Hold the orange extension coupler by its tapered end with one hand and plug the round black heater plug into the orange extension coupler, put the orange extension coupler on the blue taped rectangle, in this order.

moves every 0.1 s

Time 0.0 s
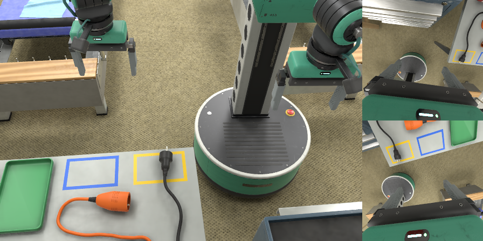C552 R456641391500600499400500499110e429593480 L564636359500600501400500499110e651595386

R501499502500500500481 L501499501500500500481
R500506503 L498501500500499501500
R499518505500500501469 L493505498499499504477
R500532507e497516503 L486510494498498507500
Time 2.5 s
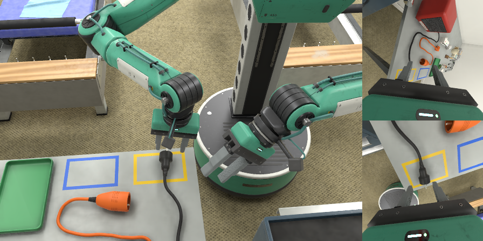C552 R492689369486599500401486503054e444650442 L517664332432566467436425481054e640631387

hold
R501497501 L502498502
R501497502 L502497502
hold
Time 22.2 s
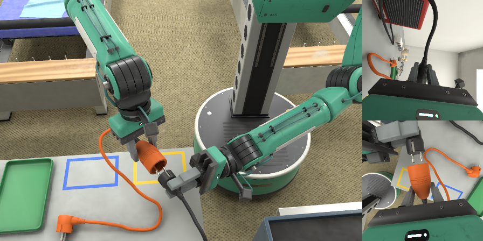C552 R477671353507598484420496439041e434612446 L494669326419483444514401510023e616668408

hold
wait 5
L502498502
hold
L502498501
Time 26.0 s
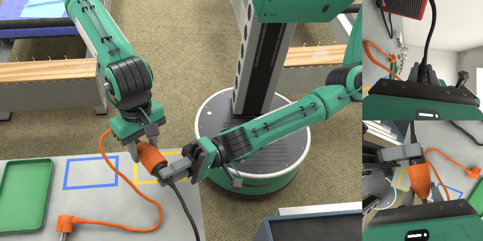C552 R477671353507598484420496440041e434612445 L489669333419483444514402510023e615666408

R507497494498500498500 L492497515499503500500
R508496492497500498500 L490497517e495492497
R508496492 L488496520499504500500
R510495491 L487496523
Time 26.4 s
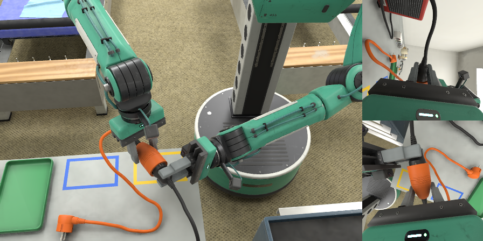C552 R477672352507598484420496440041e434612445 L489669333420482443514402510023e615666407

L486495524498505500500e494491497
R511494490496499497500 L486495524498506500500e495488495
L487495522e495491496
R510495491 L488495521e495495499
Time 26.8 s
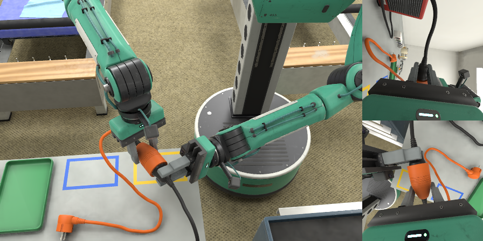C552 R477672352508598484420496440041e434612445 L488669334420482443515402511023e615664406

R507494495498499499500 L491495517499504500500e495496500
R504494499499500500500 L495495512499502500500e497496500
R502495501499500500500 L498496507499501500500
R501497502500500500500 L501496503
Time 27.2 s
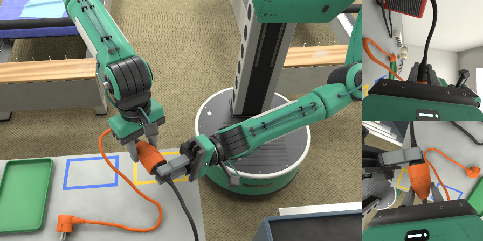C552 R477671353507598484420495440041e434612446 L488668334420482443515402511023e615664406

R501497502 L502497501
R501498502 L503498501500500500500
hold
hold
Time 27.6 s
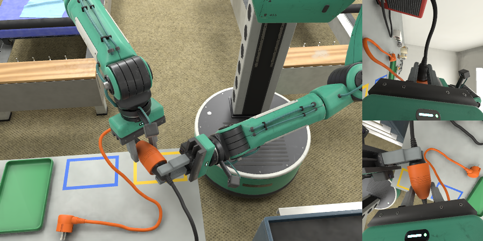C552 R477671353507598484420496440041e434612446 L488668334420482443515402510023e615664406

R500498502500499500500
hold
hold
L503498501499500500531
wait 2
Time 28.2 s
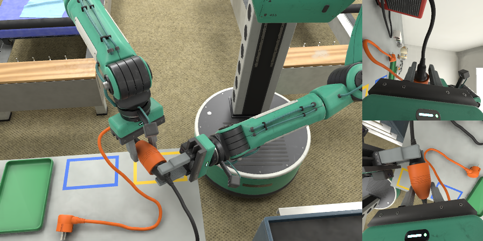C552 R477671353507599484420496440041e434612446 L488668334420482443515402511044e615664406

hold
L503498502
R501498500 L510499506
R497498499 L519500512
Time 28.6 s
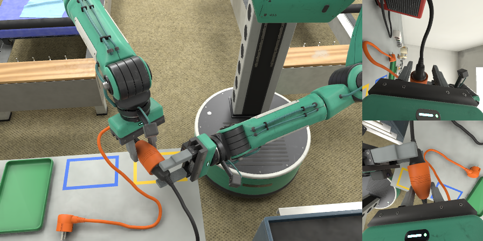C552 R476671353507599484421496439041e434612446 L490668335420482444515402511054e617666406

R483501493499497500500 L526498514
R468504487499493501500 L529494514e530521505
R461508487498488501500 L527491512e528515502
R462510490497484501500 L525489509e526508499
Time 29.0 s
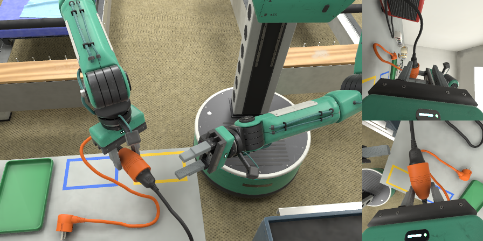C552 R465673348508598484427495432041e434613446 L501667340420482443515402511054e630675408

R466510494497483501500 L522487506
R471510498497483502500 L518487505
R473513501497483502500 L515488504
R474516505497483502500 L513489502
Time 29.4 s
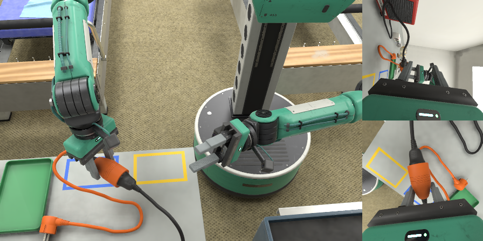C552 R451679347510598483447491416041e433615448 L508663342420482444515402511054e639675406

R473520510497484501500 L509491502
R473524515498486501500 L506494501
R478528521499492501500
R484529525499497500500e495502515
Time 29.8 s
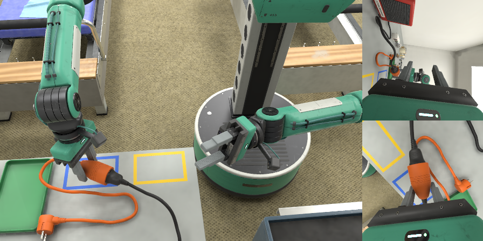C552 R440690352511598482464487408041e432617453 L511661342419482444515402511054e642674405

R490525524
R496518520 L502498502
R500512512
R501508505
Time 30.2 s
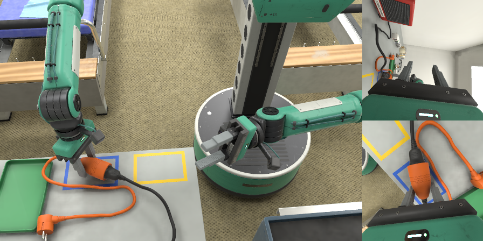C552 R437700360512598482464487408041e430618459 L511660342420481444515402511054e643674405

R501504501
R501501500
R501499501
hold
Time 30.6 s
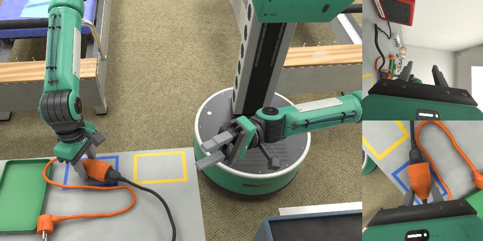C552 R437701360512598482464487408041e430618458 L511660342419481444515402511054e642674405

hold
R501499501501500500523
hold
hold
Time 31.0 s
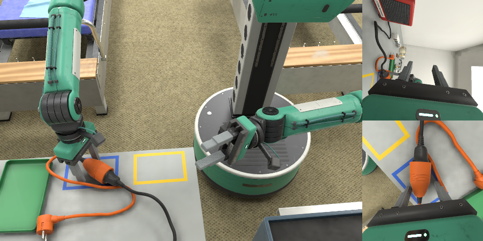C552 R437702360512598482464488407064e430618458 L511660342419481444515402511054e642674405

hold
R501493501
R500483502
R500472502500500501500
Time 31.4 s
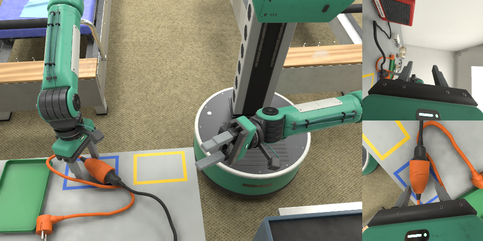C552 R436697360512598483464488407064e430618459 L511661342419481444515402511054e642674405

R500464502502500503500
R500460502506500504500
R499461502509500506500 L501499501
R500465502510500507500
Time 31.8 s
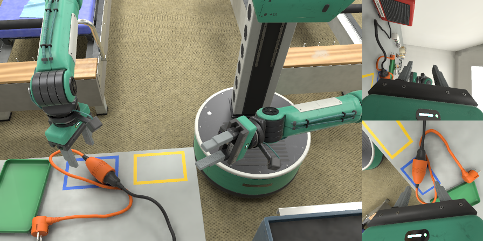C552 R436682361505600492465494407064e430615458 L511661342420481444515402511054e642674405

R500470502509500506500
R500476502506500504500
R501484502503500502500
R501491502
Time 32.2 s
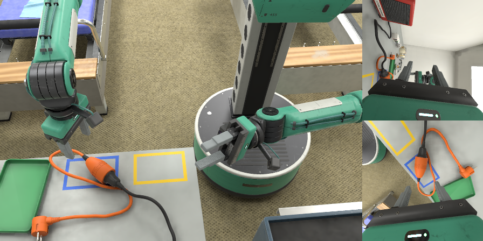C552 R436673362500600499465499406064e431614455 L511661342419481444515402511054e642674405

hold
hold
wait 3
R501499500
hold
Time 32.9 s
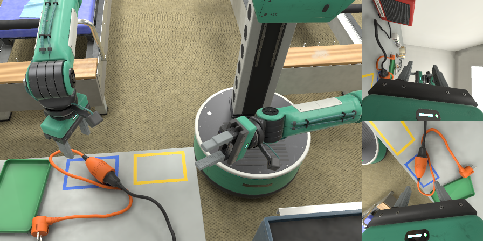C552 R436673361500600499465499406064e431614454 L511661342420481444515402511054e642674405

hold
hold
hold
hold
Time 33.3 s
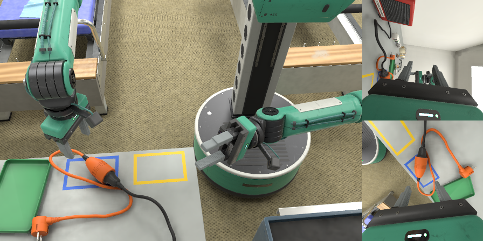C552 R436673361500600499465499406064e431614454 L511661342420481444515402511054e642674405

hold
hold
hold
hold
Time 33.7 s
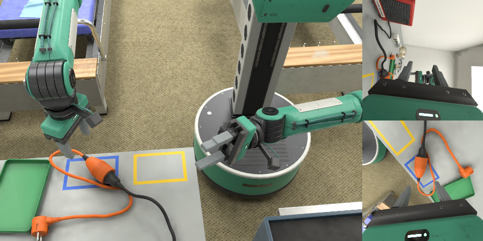C552 R436673361500600499465499406064e431614454 L511661342420481444515402511054e642674405

done
